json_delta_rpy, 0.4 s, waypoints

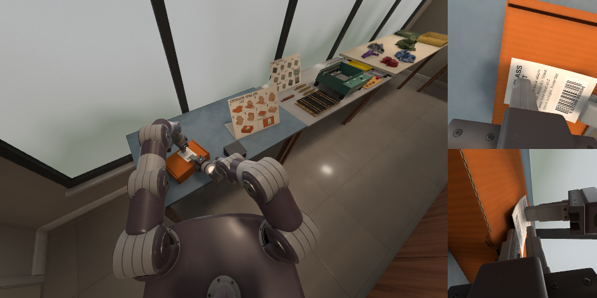R 545 137 100, 71 65 -28, 21 19 96, 14. L 614 200 93, 10 0 -100, -73 -68 -7, 0. Base. Camera 17 -6 870, 60 -6 -80, -9 -100 0

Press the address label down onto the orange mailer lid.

{"right": {"position": {"x": -23.5, "y": -21.6, "z": 5.9}}, "left": {"position": {"x": 0.0, "y": 0.2, "z": -0.9}, "rotation": {"roll": 0.1, "pitch": -0.2, "yaw": -0.3}}, "base": {"forward": 0.0, "left": 0.1, "turn_left": 0.0}}
